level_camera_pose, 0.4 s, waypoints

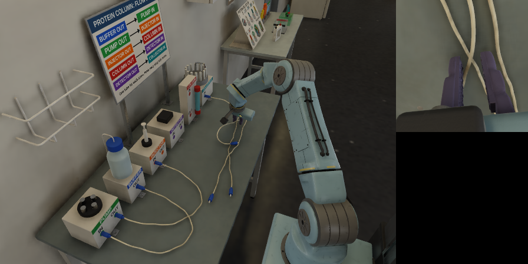R 162 790 1028, 3 97 25, 87 10 -48, 20. Base. Camera 821, -1 64 77, 100 2 0
R540697507503597525587510452020 B500500500

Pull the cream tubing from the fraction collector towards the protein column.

R539687503500596527597507475020
